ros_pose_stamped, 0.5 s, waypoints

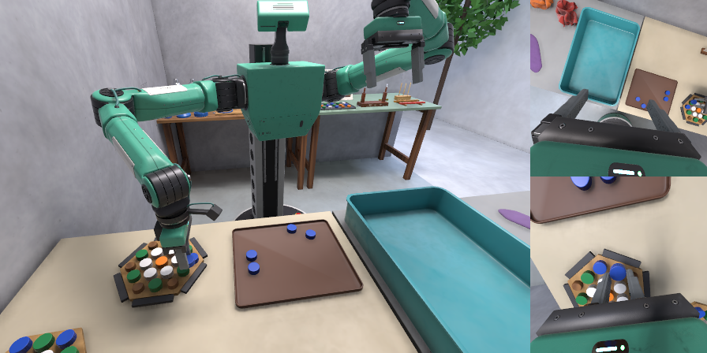R 621 -455 846, 0 0 -100, 99 -16 0, 29. L 620 58 1230, 39 1 -92, -4 -100 -3, 110. Base. Camera 1081 -391 1313, -83 26 -50, 30 95 -1
right_pose: {position: {x: 0.6215, y: -0.4554, z: 0.8455}, orientation: {x: -0.761, y: -0.648, z: 0.000, w: 0.002}}
right_gripper: {position: 0.0293}
left_pose: {position: {x: 0.6200, y: 0.0581, z: 1.2301}, orientation: {x: -0.980, y: 0.020, z: -0.197, w: 0.010}}
left_gripper: {position: 0.1100}
base: {forward: 0.0000, left: 0.0000, turn_left: 0.000}

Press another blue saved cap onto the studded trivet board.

right_pose: {position: {x: 0.5750, y: -0.5617, z: 0.8421}, orientation: {x: -0.761, y: -0.648, z: 0.001, w: 0.001}}
right_gripper: {position: 0.0003}
left_pose: {position: {x: 0.6202, y: 0.0581, z: 1.2304}, orientation: {x: -0.980, y: 0.020, z: -0.197, w: 0.010}}
base: {forward: -0.0001, left: -0.0001, turn_left: 0.000}
